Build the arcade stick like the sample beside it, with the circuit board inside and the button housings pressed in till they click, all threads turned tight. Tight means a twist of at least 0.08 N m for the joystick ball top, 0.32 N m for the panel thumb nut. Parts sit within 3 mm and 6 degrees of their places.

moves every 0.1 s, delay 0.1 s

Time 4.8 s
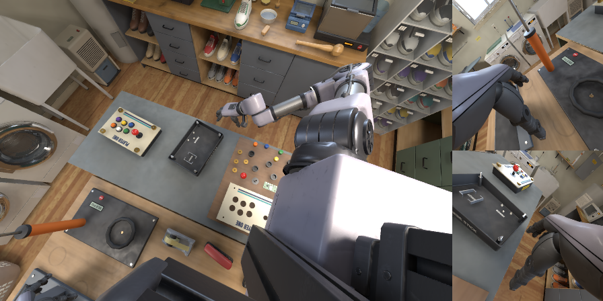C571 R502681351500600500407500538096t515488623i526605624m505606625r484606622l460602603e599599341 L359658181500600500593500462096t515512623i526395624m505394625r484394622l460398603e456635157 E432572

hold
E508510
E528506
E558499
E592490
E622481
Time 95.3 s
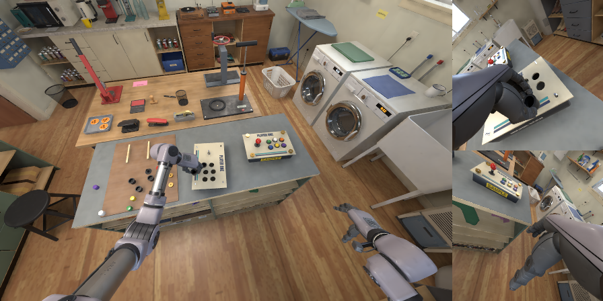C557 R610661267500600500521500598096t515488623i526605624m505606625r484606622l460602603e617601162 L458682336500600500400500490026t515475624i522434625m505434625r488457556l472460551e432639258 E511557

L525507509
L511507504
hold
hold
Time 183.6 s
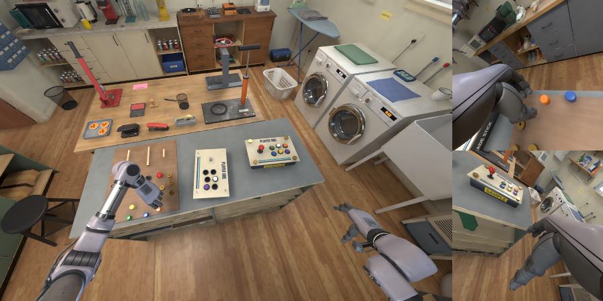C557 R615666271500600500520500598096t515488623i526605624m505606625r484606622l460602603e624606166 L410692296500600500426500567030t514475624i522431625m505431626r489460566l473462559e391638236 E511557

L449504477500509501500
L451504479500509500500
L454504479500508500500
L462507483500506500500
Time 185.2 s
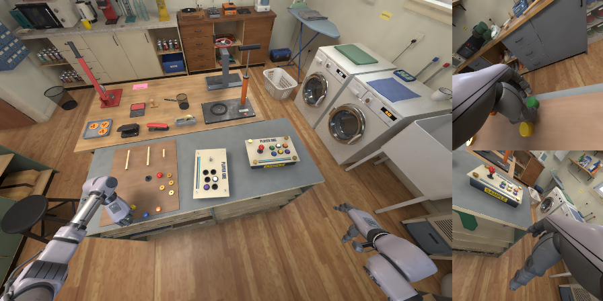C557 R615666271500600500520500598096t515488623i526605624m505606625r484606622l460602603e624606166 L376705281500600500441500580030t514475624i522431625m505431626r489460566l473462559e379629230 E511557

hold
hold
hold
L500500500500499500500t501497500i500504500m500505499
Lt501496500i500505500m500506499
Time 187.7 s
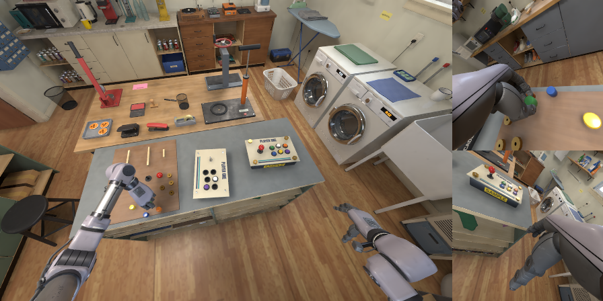C557 R615666271500600500520500598096t515488623i526605624m505606625r484606622l460602603e623606166 L405696298499600500426500567016t515470624i522438625m505439625r488458556l472460551e392638238 E511557

L549495528500494500500
L548495527501493500500
L549495528501493500500
L549495528500494500500
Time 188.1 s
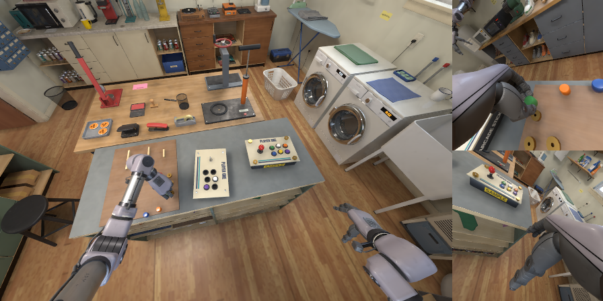C557 R615666271500600500520500598096t515488623i526605624m505606625r484606622l460602603e623606166 L426694309500600500420500560016t515470624i522438625m505439625r488457556l472460551e410644247 E511557

L548494527500495500500
L548493527500494500500
L548494527500494500500
L549494527500494500500
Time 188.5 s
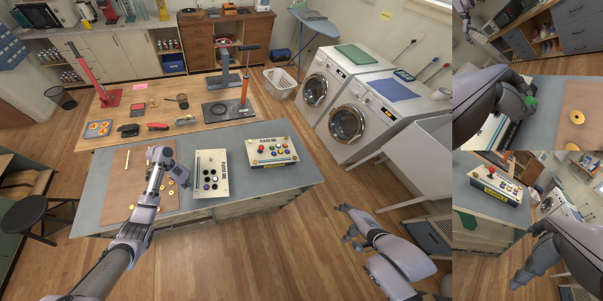C557 R616664272500600500519500598096t515488623i526605624m505606625r484606622l460602603e625604167 L450689323500600500415500552016t515470624i522438625m505439625r488457556l472460551e434641261 E511557

L548495527501494500500
L549495527501494500500
L546495526500494500500
L543495524500495500500
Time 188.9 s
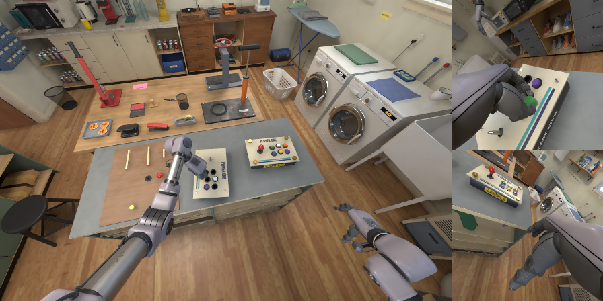C557 R615666271500600500520500598096t515488623i526605624m505606625r484606622l460602603e623606166 L467689332500600500411500546016t515470624i522438625m505439625r488457556l472460551e444638268 E511557

L532500518501496500500
L522506512501497500500
L511506506
hold
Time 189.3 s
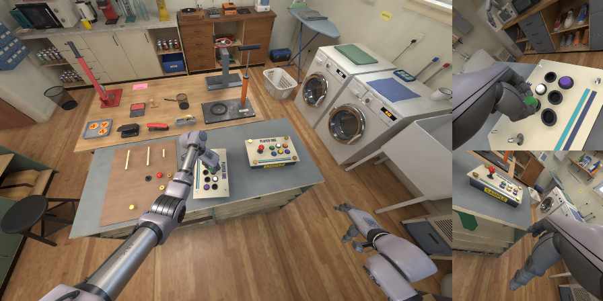C557 R616664272500600500519500598096t515488623i526605624m505606625r484606622l460602603e625604167 L482688341500600499408500540016t515470624i522438625m505439625r488457556l472460551e455628276 E511557

hold
hold
hold
L500503500
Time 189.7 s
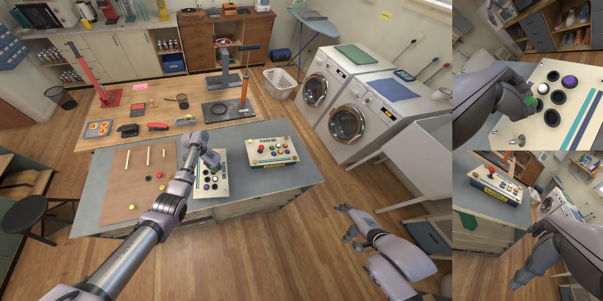C557 R615666271500600500520500598096t515488623i526605624m505606625r484606622l460602603e624606166 L482690341500600500408500540016t515470624i522438625m505439625r488457556l472460551e455629276 E511557

L500505499
L500506499
L500505500
L500505500
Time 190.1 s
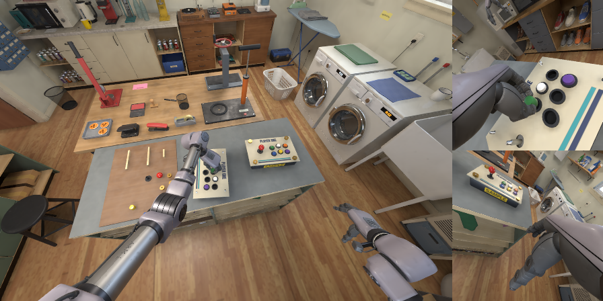C557 R615666271500600500520500598096t515488623i526605624m505606625r484606622l460602603e624606166 L482692341500600500408500540016t515470624i522438625m505439625r488457556l472460551e455629276 E511557

L500504500
L500503500
L500503501
L500503501
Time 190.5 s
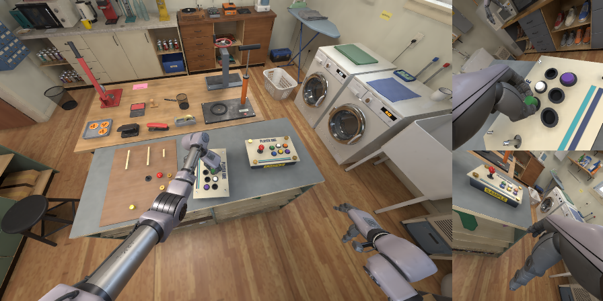C557 R615666271500600500520500598096t515488623i526605624m505606625r484606622l460602603e624606166 L482694341500600500408500540016t515470624i522438625m505439625r488457556l472460551e455628276 E511557

L500502500
L500502499
L500504499
L500505500
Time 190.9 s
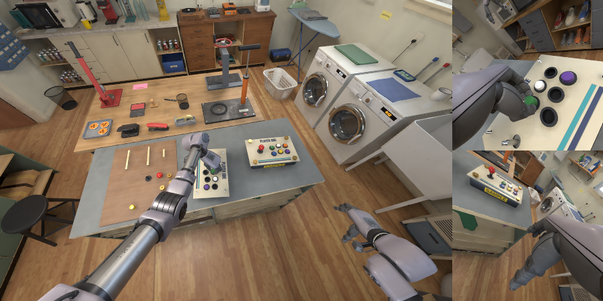C557 R615666271500600500520500598096t515488623i526605624m505606625r484606622l460602603e624606166 L482695341500600500408500540016t515470624i522438625m505439625r488457556l472460551e455628277 E511557

L500504500
L500502500
Lt501484495
hold
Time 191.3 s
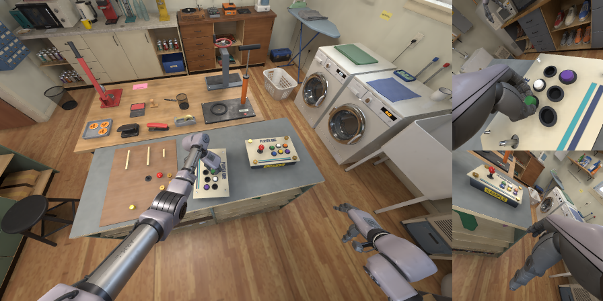C557 R615666271500600500520500598096t515488623i526605624m505606625r484606622l460602603e624606166 L482696341500600500408500540016t515470624i522438625m505439625r488457556l472460551e455628277 E511557

hold
L500501500500499500500t500491498i500504499m500505498
Lt500499500i500501500m500501500
Lt500501500i500499500m500499500
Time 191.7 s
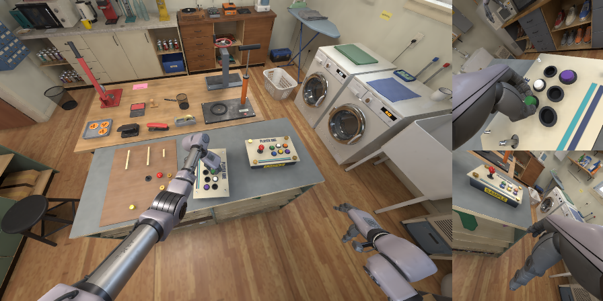C557 R615666271500600500520500598096t515488623i526605624m505606625r484606622l460602603e624606166 L482696341500600500408500539017t514471624i522438625m505439625r488457556l472460551e455628277 E511557

hold
Lt501500500i500498500m500498500
hold
Lt500503500i500496500m500495501
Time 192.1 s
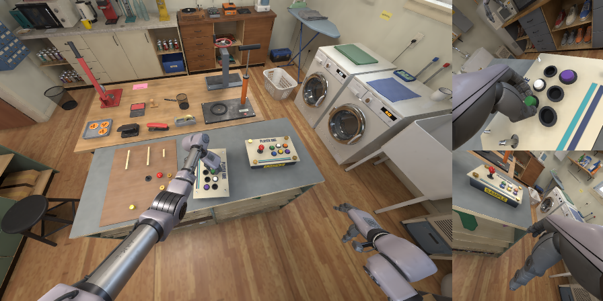C557 R616664272500600500519500598096t515488623i526605624m505606625r484606622l460602603e625604167 L483694342500600500408500539020t515473625i522436625m505438625r488457556l472460551e456626278 E511557

Lt500503499m500494501
hold
Lt500500499m500495501
L500499499t500501500i500499500m500494501
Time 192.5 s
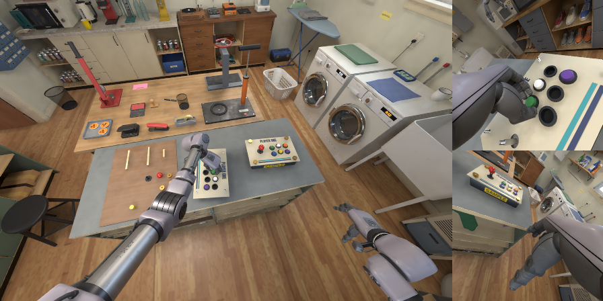C557 R616664272500600500519500598096t515488623i526605624m505606625r484606622l460602603e625604167 L483694342500600500408500539026t515475624i522433625m505435625r488457556l472460551e456626278 E511557

L497491498i500498500m500492501r500502505l500501504
L492482496m500497500r500503506
L477484491m500501499r500502508l500501504
L463491484500501500500r500501506l500501504
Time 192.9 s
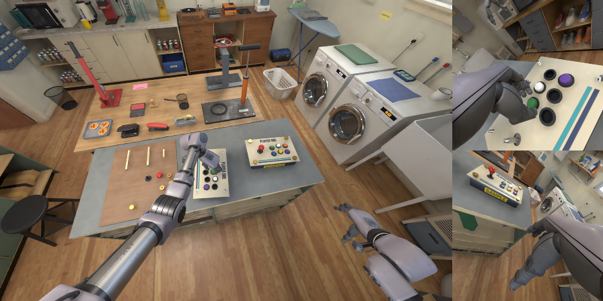C557 R615666271500600500520500598096t515488623i526605624m505606625r484606622l460602603e624606166 L480691340500600500408500539031t515476624i522431625m505428626r489460560l472461554e454631275 E511557

L454498479m500502500l500501504
L452502479499502500500r500500502l500501504
L450504478499502500500
L452503479l500501501
